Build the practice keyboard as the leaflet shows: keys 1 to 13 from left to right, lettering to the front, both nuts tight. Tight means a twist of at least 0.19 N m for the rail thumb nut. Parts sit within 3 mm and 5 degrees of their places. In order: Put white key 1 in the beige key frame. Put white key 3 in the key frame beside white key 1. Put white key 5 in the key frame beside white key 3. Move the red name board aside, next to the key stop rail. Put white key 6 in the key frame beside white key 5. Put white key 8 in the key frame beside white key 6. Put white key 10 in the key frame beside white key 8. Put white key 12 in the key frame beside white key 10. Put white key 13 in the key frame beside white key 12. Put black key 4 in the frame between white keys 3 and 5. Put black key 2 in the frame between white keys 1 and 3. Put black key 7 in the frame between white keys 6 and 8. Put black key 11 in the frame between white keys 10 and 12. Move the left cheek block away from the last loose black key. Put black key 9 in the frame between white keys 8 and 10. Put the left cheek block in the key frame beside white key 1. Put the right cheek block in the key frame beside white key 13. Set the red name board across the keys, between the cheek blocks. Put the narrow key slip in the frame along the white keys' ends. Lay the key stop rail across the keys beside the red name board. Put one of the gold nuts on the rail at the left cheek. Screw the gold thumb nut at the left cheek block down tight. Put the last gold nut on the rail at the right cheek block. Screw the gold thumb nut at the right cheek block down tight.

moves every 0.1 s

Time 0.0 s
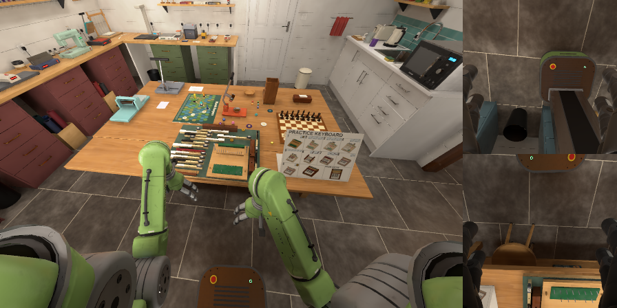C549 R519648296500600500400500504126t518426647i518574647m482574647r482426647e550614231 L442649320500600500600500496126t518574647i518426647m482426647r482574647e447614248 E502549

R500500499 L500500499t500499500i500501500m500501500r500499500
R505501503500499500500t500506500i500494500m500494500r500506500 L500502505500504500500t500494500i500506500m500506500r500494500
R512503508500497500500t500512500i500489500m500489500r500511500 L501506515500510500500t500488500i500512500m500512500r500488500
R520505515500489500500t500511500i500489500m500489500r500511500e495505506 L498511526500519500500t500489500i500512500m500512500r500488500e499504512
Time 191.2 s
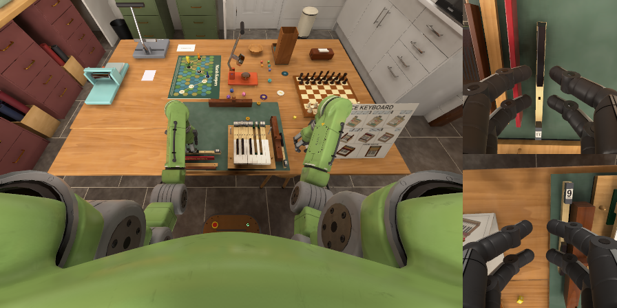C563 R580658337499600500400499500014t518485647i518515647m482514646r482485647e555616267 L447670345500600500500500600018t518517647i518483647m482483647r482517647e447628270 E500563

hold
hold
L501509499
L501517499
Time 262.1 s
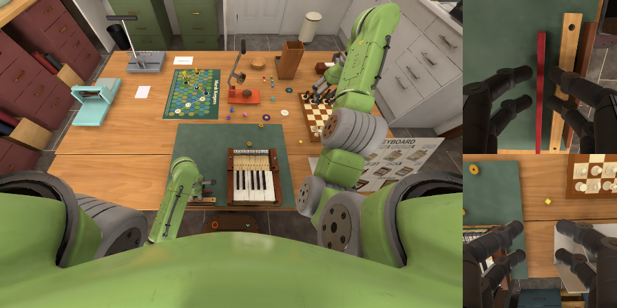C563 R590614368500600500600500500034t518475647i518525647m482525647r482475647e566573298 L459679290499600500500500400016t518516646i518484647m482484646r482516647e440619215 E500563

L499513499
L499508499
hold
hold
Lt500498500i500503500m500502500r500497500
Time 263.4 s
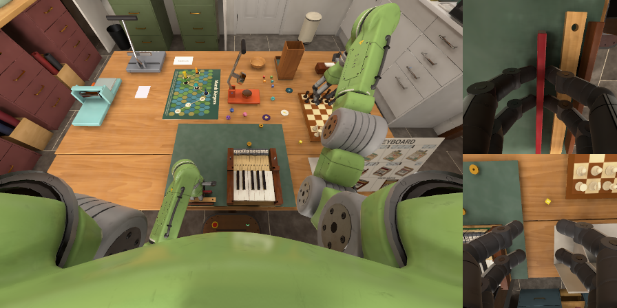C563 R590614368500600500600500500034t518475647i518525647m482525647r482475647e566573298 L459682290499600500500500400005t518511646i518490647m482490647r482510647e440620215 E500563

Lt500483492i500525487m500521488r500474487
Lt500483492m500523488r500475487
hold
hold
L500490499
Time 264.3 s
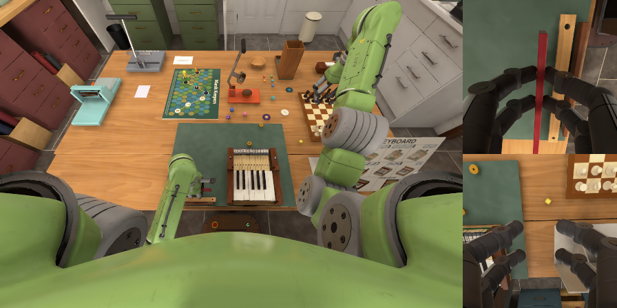C563 R590613368500600500600500500034t518475647i518525647m482525647r482475647e566572298 L459671290500600500500500400002t518509646i518491646m482490646r482508646e440619216 E500563

L527467508503500500500e494501523
L539478512504500500500e495501529
L547489513505500500500e499502533
L550494514505500499500
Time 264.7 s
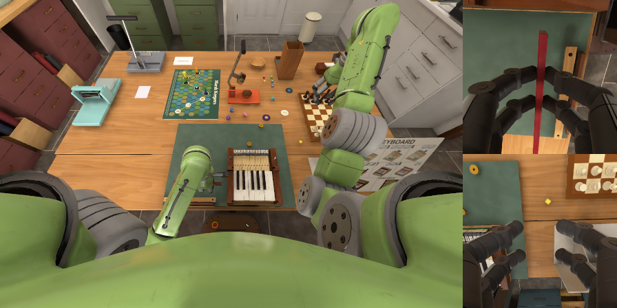C563 R590614368500600500600500500034t518475647i518525647m482525647r482475647e566573298 L474661295499600506500506400002t518509646i518491646m482490646r482508646e438621227 E500563

L550494514505500499500
L550494514506500499500
L551494514506501499500
L551494514506501499500
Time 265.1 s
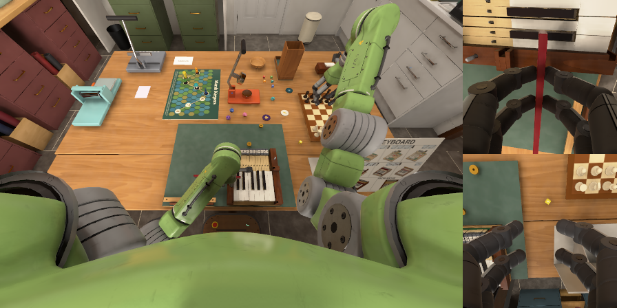C563 R590614368500600500600500500034t518475647i518525647m482525647r482475647e566573298 L495659301499599514500514401002t518509646i518491646m482490646r482508646e445621240 E500563

L550494514506500499500m500524487r500477488
L550494514506500499500
L550494514506500499500
L548495514506500498500
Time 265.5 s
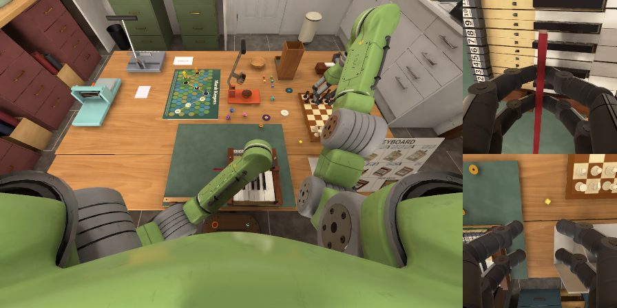C563 R590614368500600500600500500034t518475647i518525647m482525647r482475647e565573298 L516657307498598521500521402002t518509646i518491646m482490646r482508646e458620251 E500563

L545496513506501499500
L537500510505501499500
L527505508504501499500
Re500499501 L515511505e510508505
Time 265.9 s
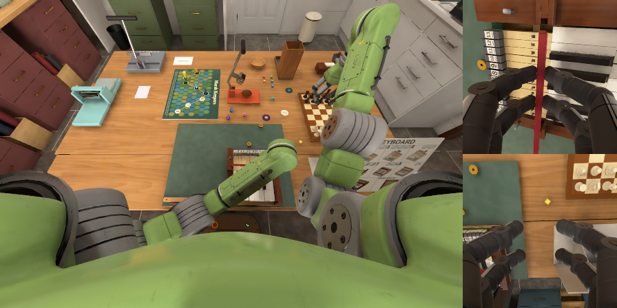C563 R590614368500600500600500500034t518475647i518525647m482525647r482475647e565573298 L532657312498596527499527404002t518509646i518491646m482490646r482508646e469619256 E500563

L506513502
L501509500501500499500
hold
hold
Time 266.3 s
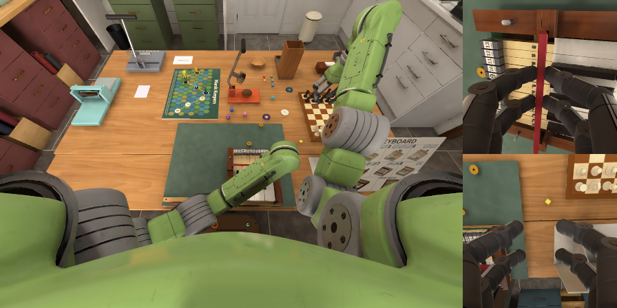C563 R590613368500600500600500500034t518475647i518525647m482525647r482475647e565572298 L534659313499596529499529404002t518509646i518491646m482490646r482508646e471620257 E500563

hold
hold
hold
L498500499
hold
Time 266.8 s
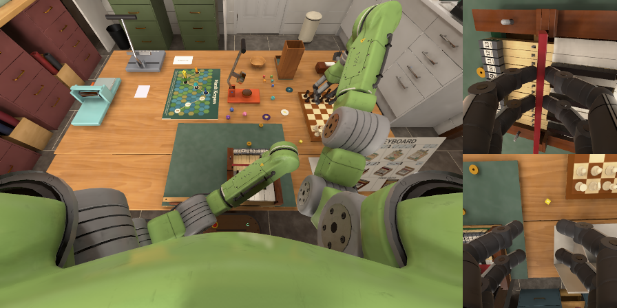C563 R590613368500600500600500500034t518475647i518525647m482525647r482475647e565572298 L534660313499596529499529404002t518509646i518491646m482490646r482508646e470620257 E500563

hold
L499499500
Lt500483491i500523489
hold
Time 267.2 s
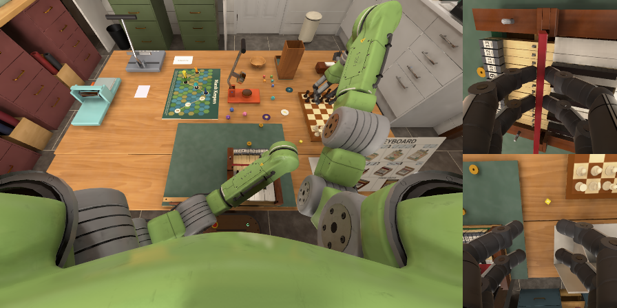C563 R590613368500600500600500500034t518475647i518525647m482525647r482475647e565572298 L534660313499596529499529404002t518509646i518491646m482490646r482508646e470620257 E500563

L499500499
L498501499500499499500
L498502499500498499500
L498502499
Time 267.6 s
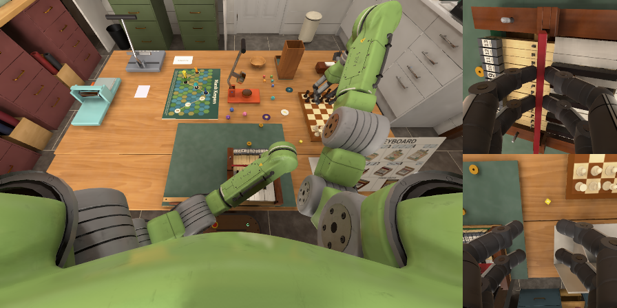C563 R590613368500600500600500500034t518475647i518525647m482525647r482475647e565572298 L534661313500596529501529404002t518509646i518491647m482490646r482508646e470620256 E500563

L498502499500499500500
L499503499
L499503499
L499502499
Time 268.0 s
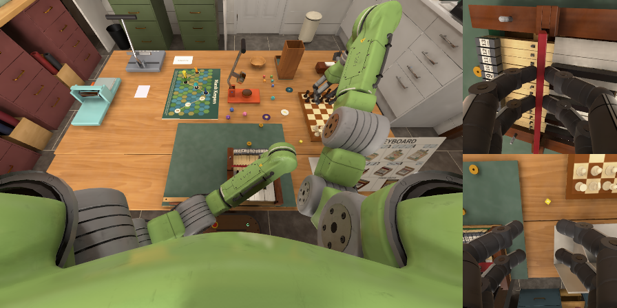C563 R590613368500600500600500500034t518475647i518525647m482525647r482475647e565572298 L533662313499596528502528404002t518509646i518491647m482490646r482508646e470621256 E500563

L500502499
L502501499
L502500498
L500500497
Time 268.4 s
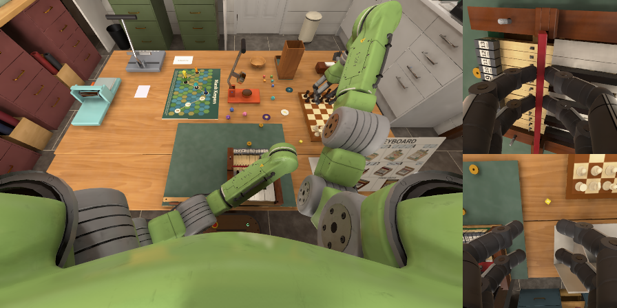C563 R590613368500600500600500500034t518475647i518525647m482525647r482475647e565572298 L534662313499596529502529404002t518509646i518491647m482490646r482508646e470621257 E500563

L499500496499500500500r500478489
L498500496497500500500
L498500499493500500500
L498501503488500500500
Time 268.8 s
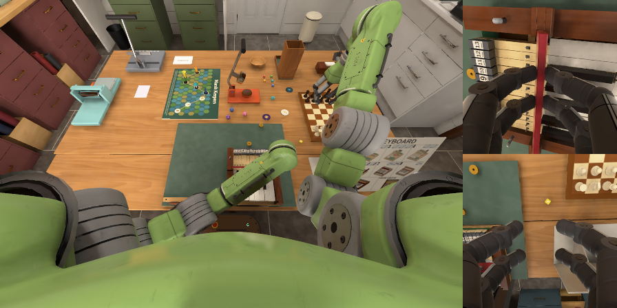C563 R590613368500600500600500500034t518475647i518525647m482525647r482475647e565572298 L534662312499597524502524403002t518509646i518491647m482490646r482508646e471620257 E500563

L499502504487500500500
L499502503489500500500
L499501502492500500500
L499501502493500500500
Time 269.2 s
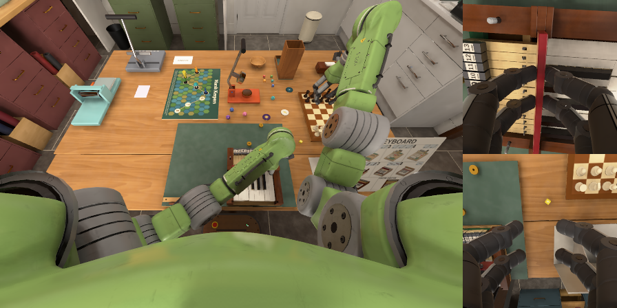C563 R590613368500600500600500500034t518475647i518525647m482525647r482475647e565572297 L534663314499600508502508400002t518509646i518491647m482490646r482508646e474616262 E500563

L499501501494500500500
hold
L499499500
hold
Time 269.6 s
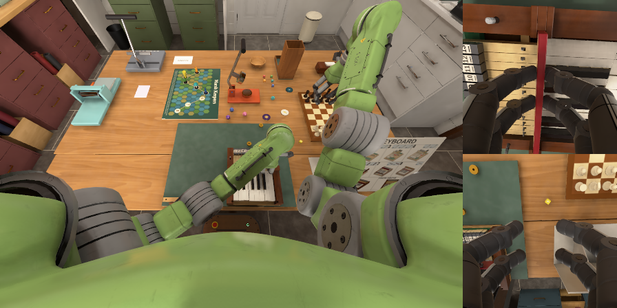C563 R590613368500600500600500500034t518475647i518525647m482525647r482475647e565572298 L534664314499600503501503400002t518509646i518491647m482490646r482508646e475615265 E500563

L499499499
L499500499499499499500
L499502500498499499500
L499504500497500500500
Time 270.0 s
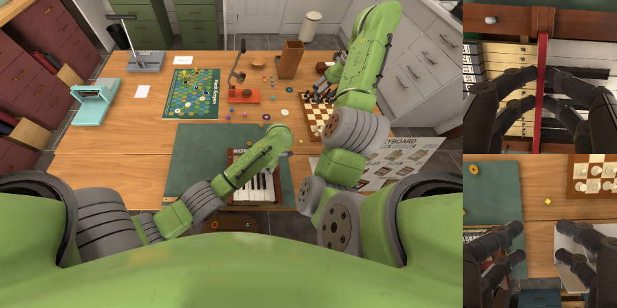C563 R590613368500600500600500500034t518475647i518525647m482525647r482475647e565572298 L534665315500600501502501400002t518509646i518491647m482490646r482508646e475615265 E500563

L499505500497500500500
L499505501496500500500
L499505500496500500500
L499503500
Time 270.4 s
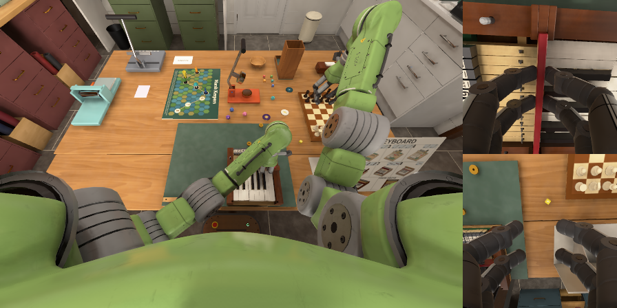C563 R590613368500600500600500500034t518475647i518525647m482525647r482475647e565572298 L534667315499600496502496400002t518509646i518491647m482490646r482508646e476614267 E500563

hold
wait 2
Lt500491496i500512495m500513494r500488495
Lt500501500i500501500m500501500r500499500
Li500499500m500499500r500501500
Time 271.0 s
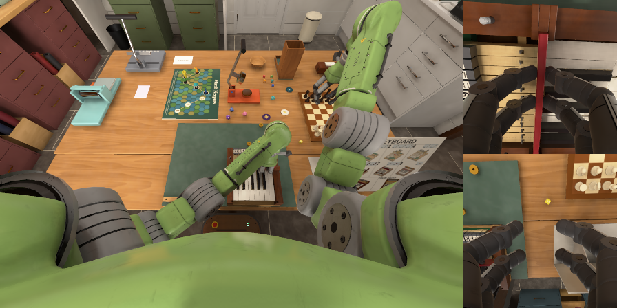C563 R590613368500600500600500500034t518475647i518525647m482525647r482475647e565572298 L534667315500600496502496400005t518511647i518491647m482489646r482510647e476614267 E500563

Lt500501500i500498500m500498500r500501500
Lt500501499i500498499m500498499r500502499
Lt500502499i500498499m500498499
hold
Lt500501500i500498500r500502500
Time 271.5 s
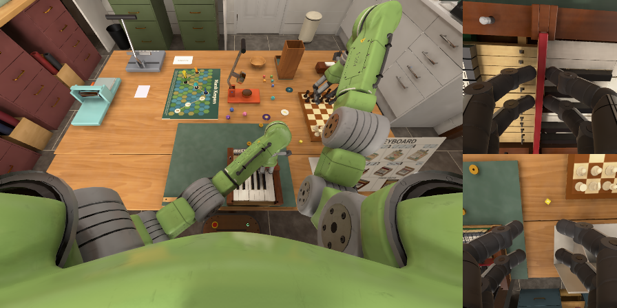C563 R590613368500600500600500500034t518475647i518525647m482525647r482475647e565572298 L534667315500600496502496400009t518513646i518488646m482487646r482512646e476614267 E500563

Li500498501m500500501r500502501
Lm500500501r500502500
Lt500501501i500499500m500500501
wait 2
L499493499
L499486499
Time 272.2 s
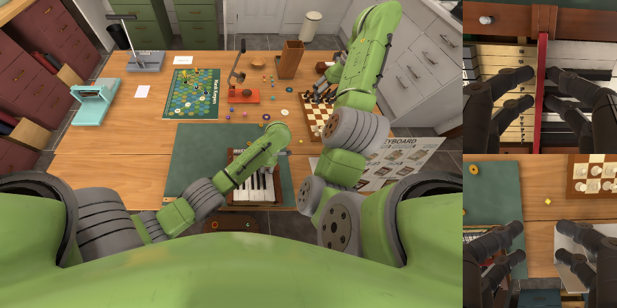C563 R590613368500600500600500500034t518475647i518525647m482525647r482475647e565572298 L534667315499600496502496400012t518515647i518486646m482486647r482514646e476614268 E500563

L499483499
L499486499
L499491499
hold
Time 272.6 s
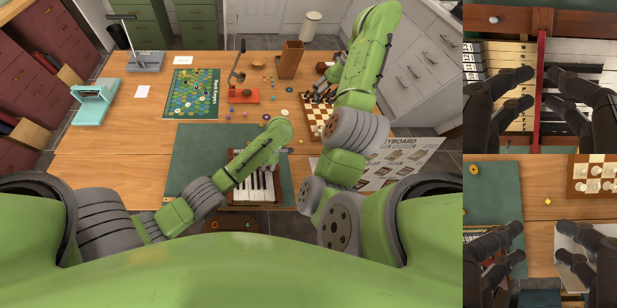C563 R590613368500600500600500500034t518475647i518525647m482525647r482475647e565572298 L534661315500600496502496400012t518515647i518486646m482486647r482514646e476611268 E500563

hold
hold
B499501500
B491501500
